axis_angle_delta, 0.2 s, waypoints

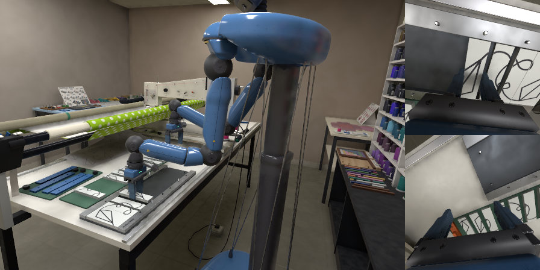R 490 27 997, 0 0 -100, 0 100 0, 94. L 321 437 891, -1 0 -100, -25 97 0, 38. Base. Camera -491 1052 1422, 58 -77 -25, -79 -61 5

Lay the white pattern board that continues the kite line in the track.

left position: 0.0 0.0 -0.9; gripper: 3.0
base: 0.0 0.0 0.0
